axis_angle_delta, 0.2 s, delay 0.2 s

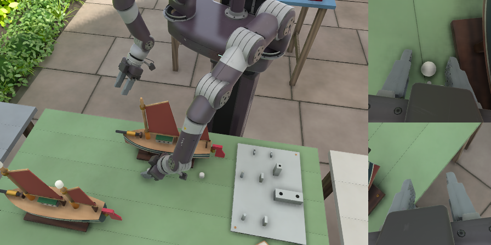R 359 -278 172, 59 -18 -79, -29 -96 0, 47. L 530 -8 14, 9 -64 -76, -99 -14 0, 50. Base. Camera 897 430 1028, -50 -36 -79, -58 81 0

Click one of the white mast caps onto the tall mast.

right position: 0.0 0.0 0.0
left position: 0.0 0.1 -0.1; rotation: 0.50 0.86 -0.12 0.1; gripper: 0.0
base: 0.0 0.0 0.0
